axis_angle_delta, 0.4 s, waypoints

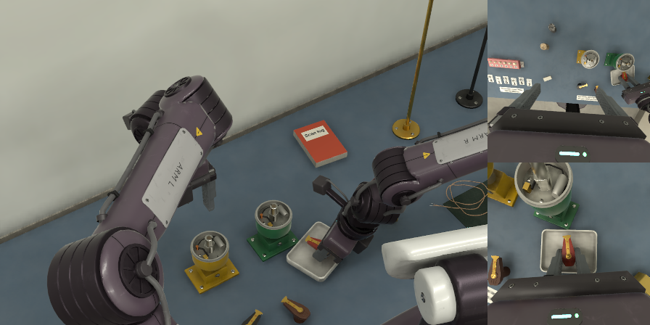R 478 -177 22, 37 19 -91, 46 -89 0, 23. L 510 97 267, 0 0 -100, 0 -100 0, 110. Camera -183 372 1208, 58 -33 -74, -52 -86 -2

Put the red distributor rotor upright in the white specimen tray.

right position: 0.0 0.0 -0.1; gripper: 4.6
left position: 0.0 0.0 0.0; rotation: -0.78 -0.62 0.11 0.1
